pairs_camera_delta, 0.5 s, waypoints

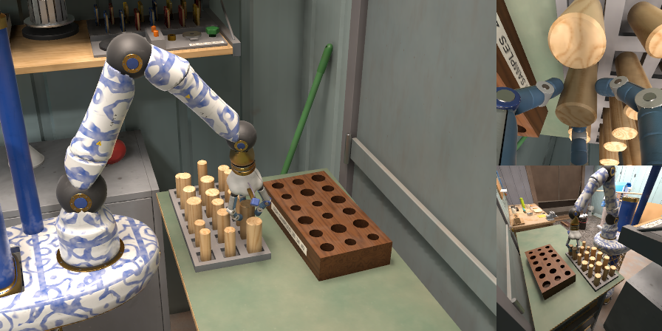R -4 116 1662, 5 73 68, -97 -11 20, 39, tips 0 -28 146, 24 14 146, -24 13 147. Base. Camera 989, 0 -88 -48

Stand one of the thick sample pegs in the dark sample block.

position x=+0 y=-18 z=-10 rotation rx=-0.7 ry=+0.3 rz=-0.5 grip=-19 thumb thumb_x=+0 thumb_y=+11 thumb_z=-4 index index_x=-14 index_y=-8 index_z=-6 middle middle_x=+14 middle_y=-8 middle_z=-6 | base forward=+0 left=+0 turn_left=+0.0
